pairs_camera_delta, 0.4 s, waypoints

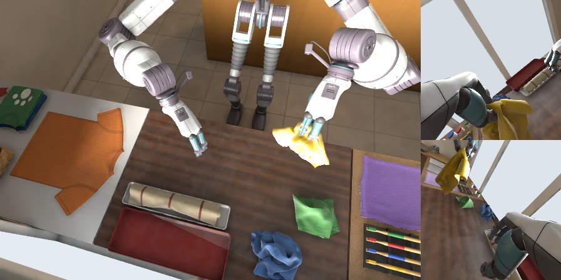R -54 1 944, 13 54 83, 49 70 -53, 60, tips 22 18 153, 30 98 155, 6 99 155. L 285 -27 779, -3 63 78, 42 -70 58, 0, tips 22 -43 154, 32 -62 155, 5 -62 155. Base. Camera 1812, -7 -45 -89

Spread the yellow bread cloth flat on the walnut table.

R: position x=+0 y=+0 z=+0 rotation rx=+0.1 ry=+0.1 rz=+0.0 grip=+1 thumb thumb_x=+0 thumb_y=+0 thumb_z=+0 index index_x=+0 index_y=+0 index_z=+0 middle middle_x=+0 middle_y=+0 middle_z=+0 | L: position x=-70 y=-9 z=-38 rotation rx=-4.8 ry=-2.0 rz=+1.3 grip=+1 thumb thumb_x=+3 thumb_y=-34 thumb_z=-14 index index_x=-4 index_y=+21 index_z=-9 middle middle_x=+1 middle_y=+11 middle_z=-6 | base forward=+0 left=+0 turn_left=+0.0
